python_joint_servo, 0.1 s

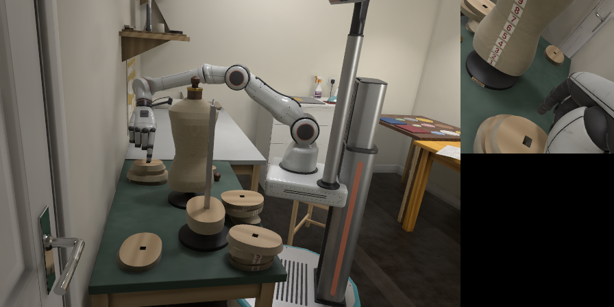R joints -5 52 55 2 107 -149, 687 181 123, -2 1 -100, -40 91 2, 70, tips 22 5 178, 22 131 179, 9 62 105, -14 57 93, -30 55 84. Torso joints 445. Base. Camera 102 1449 608, 17 -93 -32, -97 -21 8
arm.servo_j([-0.090, 0.900, 0.965, 0.028, 1.864, -2.593])
arm.gripper.move(0.070)
arm.move_thumb(0.022, 0.005, 0.178)
arm.move_index(0.022, 0.131, 0.179)
arm.move_middle(0.009, 0.062, 0.105)
arm.move_ring(-0.014, 0.057, 0.093)
arm.move_little(-0.030, 0.055, 0.084)
torso.move(0.445)
base.move(0.000, 0.000, 0.000)

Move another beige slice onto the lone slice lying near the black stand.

arm.servo_j([-0.093, 0.917, 0.962, 0.046, 1.834, -2.594])
arm.gripper.move(0.077)
arm.move_thumb(0.022, -0.001, 0.177)
arm.move_index(0.022, 0.133, 0.178)
arm.move_middle(0.009, 0.062, 0.106)
arm.move_ring(-0.015, 0.057, 0.094)
arm.move_little(-0.030, 0.056, 0.085)
